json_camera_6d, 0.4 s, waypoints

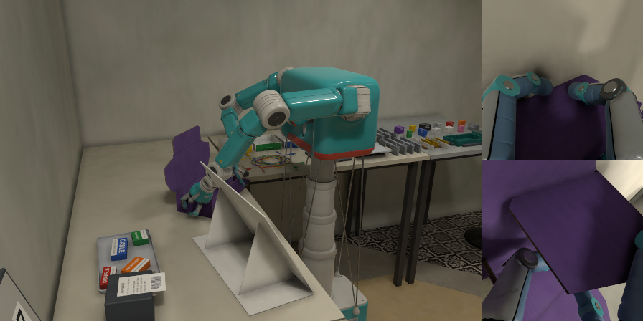R -84 96 1740, -32 78 -54, -22 -62 -76, 0, tips 0 -7 122, 98 0 107, 0 4 122, -88 0 112. L -190 174 1571, -54 64 54, -82 -24 -52, 26, tips 0 16 120, 23 0 119, 0 -23 120, -22 0 118. Base. Camera 1538, -1 -94 -34
{"right": {"position": [-0.084, 0.096, 1.740], "rotation": [0.923, 0.122, -0.366, -0.219, -0.615, -0.758], "gripper": 0.000, "thumb": [0.000, -0.007, 0.122], "index": [0.098, 0.000, 0.107], "middle": [0.000, 0.004, 0.122], "ring": [-0.088, 0.000, 0.112]}, "left": {"position": [-0.190, 0.174, 1.571], "rotation": [0.203, 0.726, -0.658, -0.818, -0.243, -0.521], "gripper": 0.026, "thumb": [0.000, 0.016, 0.120], "index": [0.023, 0.000, 0.119], "middle": [0.000, -0.023, 0.120], "ring": [-0.022, 0.000, 0.118]}, "base": [0.000, 0.000, 0.000]}

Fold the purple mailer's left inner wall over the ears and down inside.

{"right": {"position": [-0.085, 0.097, 1.739], "rotation": [0.923, 0.122, -0.364, -0.218, -0.614, -0.759], "gripper": 0.000, "thumb": [0.000, -0.005, 0.121], "index": [0.099, 0.000, 0.106], "middle": [0.000, 0.000, 0.120], "ring": [-0.086, 0.000, 0.114]}, "left": {"position": [-0.191, 0.182, 1.574], "rotation": [0.197, 0.736, -0.647, -0.809, -0.250, -0.531], "gripper": 0.022, "thumb": [0.000, 0.016, 0.120], "index": [0.023, 0.000, 0.118], "middle": [0.000, -0.019, 0.118], "ring": [-0.023, 0.000, 0.118]}, "base": [0.000, 0.000, 0.000]}
